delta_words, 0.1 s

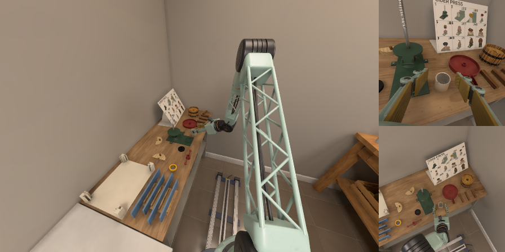R 62 691 924, -64 53 56, 65 -2 76, 82. Base. Head -20 36. Camera 1601, 0 58 81, 100 0 0

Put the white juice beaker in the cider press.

R right 5 down 5 away 4 tipnear 1 cw 2 B500500500
